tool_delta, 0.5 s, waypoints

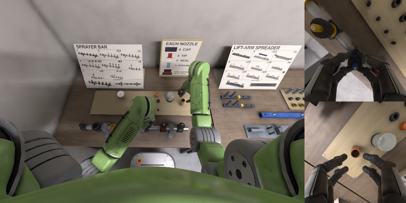R 214 714 396, -1 100 0, -69 0 72, 37, tips 18 -26 146, 18 26 146, -18 26 147, -18 -26 147. L -36 701 205, 0 100 -1, 68 1 73, 10, tips 19 12 145, 18 -14 146, -18 -11 145, -18 10 145. Base. Head 0 63. Camera 806, 0 89 45, 100 0 0

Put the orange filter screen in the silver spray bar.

R500500500500500500501t500501500i500499500m500500500r500500500 L502500499500500615490t498485493i500524488m501520490r500479489 B500500500
